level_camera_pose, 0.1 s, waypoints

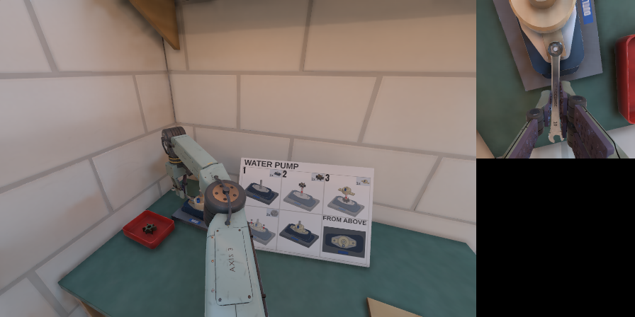R -235 468 630, -2 100 0, -62 -1 -79, 10. Base. Camera 544, 0 44 90, 100 0 0
R441617407498600500438499421010 B500500500

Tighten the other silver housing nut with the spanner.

R443617410499600502425500433000
